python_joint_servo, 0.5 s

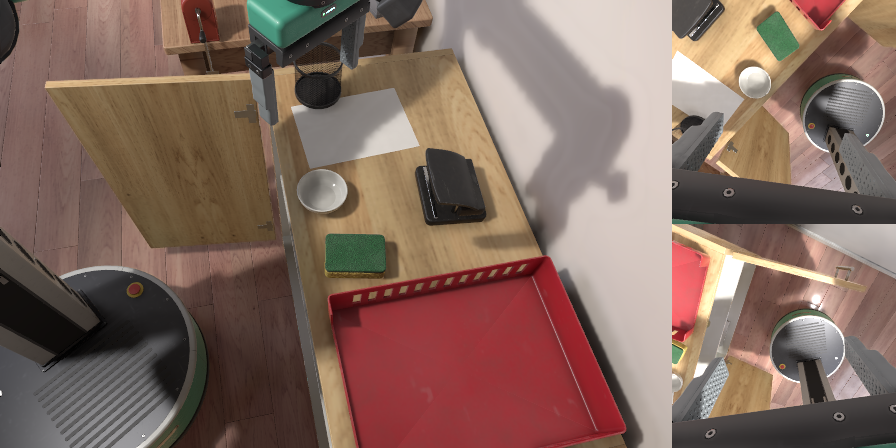R joints 113 5 -89 75 -68 99 -108, 573 80 1311, 0 0 -100, 0 -100 0, 110. L joints 28 111 -12 122 115 -94 25, 366 489 1258, 0 0 -100, 0 -100 0, 110. Torso joints 737. Camera 653 220 1663, -31 36 -88, 70 71 4
right.servo_j([1.978, 0.083, -1.549, 1.302, -1.192, 1.727, -1.889])
right.gripper.move(0.110)
left.servo_j([0.495, 1.939, -0.216, 2.121, 2.001, -1.649, 0.438])
left.gripper.move(0.110)
torso.move(0.737)

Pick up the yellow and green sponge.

right.servo_j([1.977, 0.083, -1.550, 1.302, -1.193, 1.726, -1.888])
left.servo_j([0.400, 1.792, -0.173, 2.153, 1.794, -1.652, 0.506])
torso.move(0.738)
